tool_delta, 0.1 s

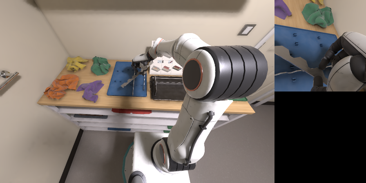R 13 541 597, -1 100 0, -75 -1 66, 8, tips 25 45 156, 25 85 157, 9 64 89, -15 61 79, -32 59 72. Base. Head 3 53. Camera 1535, 0 80 60, 100 0 0

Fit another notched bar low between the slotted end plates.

R483462495501500515492t501516492i503486492m500500500r500500500l501500500 B500500500
